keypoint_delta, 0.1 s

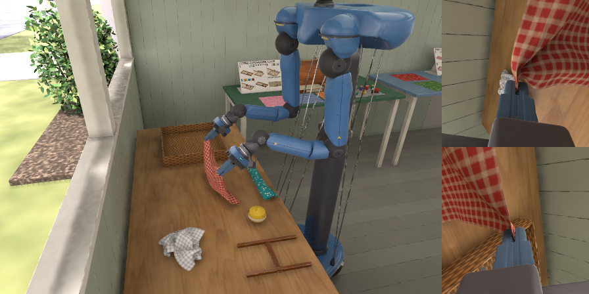R -84 717 1414, -76 63 -17, -62 -77 -14, 2. L -12 718 1098, -76 63 -17, 62 78 14, 2. Base. Camera 929, -1 48 88, 100 2 0

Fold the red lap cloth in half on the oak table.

R481513496507508501500502499 L481513496506507500500501499 B500500500
